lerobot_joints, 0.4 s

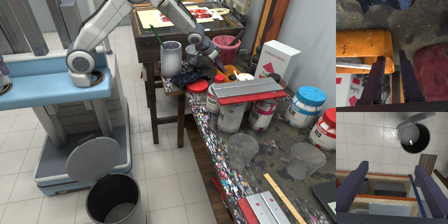R joints -36 0 90 0 89 36, 545 10 1008, 0 0 -100, 0 100 0, 80. L joints 93 40 97 -30 6 40, 242 796 741, -8 62 -78, -98 -20 -7, 22. Torso joints 491. Camera 1087 389 1285, -73 12 -67, 18 98 -2
{"right_j1.pos": -36.4, "right_j2.pos": 0.3, "right_j3.pos": 90.3, "right_j4.pos": 0.0, "right_j5.pos": 89.4, "right_j6.pos": 36.4, "right_grip.pos": 100, "left_j1.pos": 92.5, "left_j2.pos": 39.7, "left_j3.pos": 97.3, "left_j4.pos": -30.3, "left_j5.pos": 5.5, "left_j6.pos": 39.9, "left_grip.pos": 27, "t1.pos": 490.6}

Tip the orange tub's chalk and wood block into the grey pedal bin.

{"right_j1.pos": -36.4, "right_j2.pos": 0.3, "right_j3.pos": 90.3, "right_j4.pos": 0.0, "right_j5.pos": 89.4, "right_j6.pos": 36.4, "right_grip.pos": 100, "left_j1.pos": 92.5, "left_j2.pos": 40.4, "left_j3.pos": 96.9, "left_j4.pos": -32.2, "left_j5.pos": 5.2, "left_j6.pos": 41.8, "left_grip.pos": 27, "t1.pos": 490.6}
